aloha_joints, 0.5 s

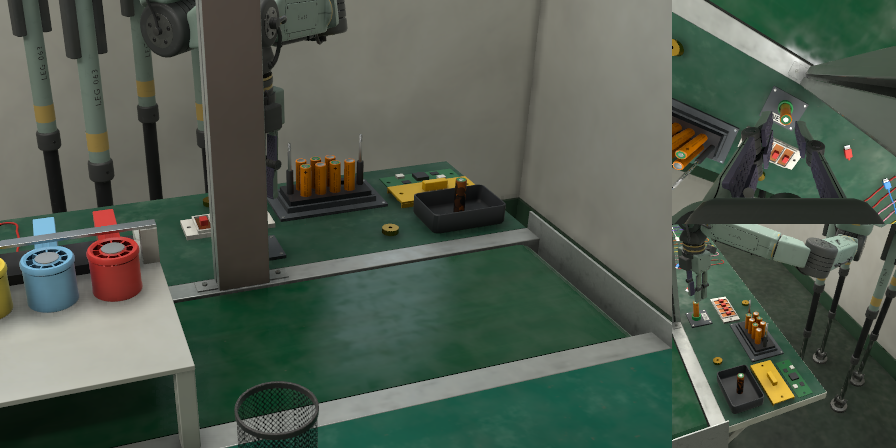R joints -15 102 83 78 80 99 113, 760 -246 111, 0 0 -100, 5 -100 0, 28. Torso joints 547. Camera 1673 -970 633, -64 63 -45, 70 72 1
[-0.267, 1.782, 1.455, 1.362, 1.389, 1.724, 1.966, 0.24, 0.547]

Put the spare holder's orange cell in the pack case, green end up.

[-0.268, 1.770, 1.462, 1.372, 1.396, 1.711, 1.960, 0.24, 0.547]
